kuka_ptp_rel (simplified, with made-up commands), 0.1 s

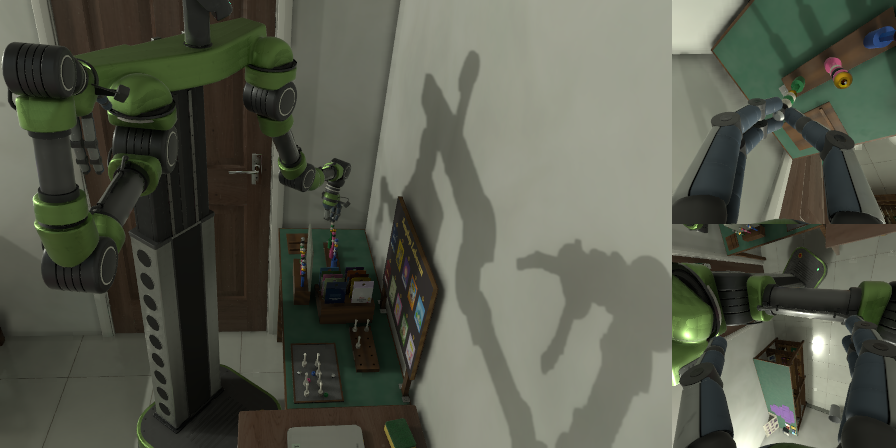R joints 58 78 109 4 108 -3, 188 -403 1703, -23 36 -90, 56 -71 -42, 126, tips 0 -75 146, 12 74 147, -12 74 147. L joints 94 22 55 -1 -102 -3, 44 706 889, -1 25 -97, 2 -97 -26, 0, tips 0 8 145, 12 -10 147, -12 -7 146. Torso joints 832. Base. Camera 1021 -940 2165, -42 71 -56, 83 55 9

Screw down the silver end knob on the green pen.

L: PTP_REL {A1 -0.12, A2 -0.46, A3 0.88, A4 -4.18, A5 2.58, A6 -11.22}
L: GRIP(0.5)
